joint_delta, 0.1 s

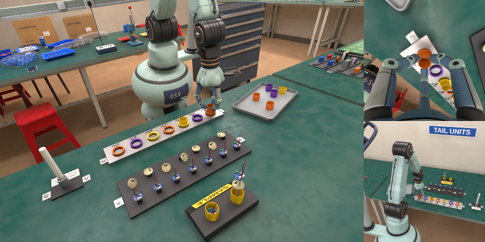R joints 5 15 128 2 27 60, 348 -31 51, 1 0 -100, 40 -91 0, 25, tips 0 -20 147, 17 11 147, -18 10 147. Torso joints 227. Base. Camera 853 -441 439, -72 40 -57, 54 84 -9

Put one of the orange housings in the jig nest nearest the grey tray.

R500504500502496388485t500503499i497498499m504498498 B500500500
